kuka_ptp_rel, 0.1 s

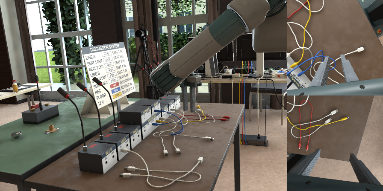R joints 46 83 -61 126 81 -85 42, 381 -463 238, -10 0 -99, 0 -100 0, 90. L joints 52 17 -82 115 55 -99 -24, 425 -6 131, 0 -1 -100, -90 43 -1, 34. Torso joints 887. Base. Camera 46 1338 516, 41 -89 -21, -91 -40 -8

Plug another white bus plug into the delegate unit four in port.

L: PTP_REL {A1 0.73, A2 0.99, A3 -2.77, A4 2.26, A5 -0.13, A6 1.11, A7 -7.55}
